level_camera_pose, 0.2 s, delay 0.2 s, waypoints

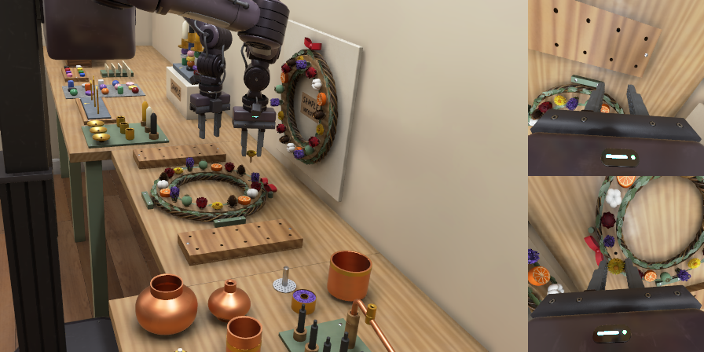R 5 549 1426, -1 100 -1, -99 -1 -14, 30. L -124 562 1591, 1 100 0, 84 0 54, 38. Base. Camera 664, 3 40 92, 100 -7 0
R501637607499600499401499486030 L469641648501600500584500554038 B500500500

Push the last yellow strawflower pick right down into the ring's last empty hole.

R501646610500600500403500474000 L462641656500600500584500554038
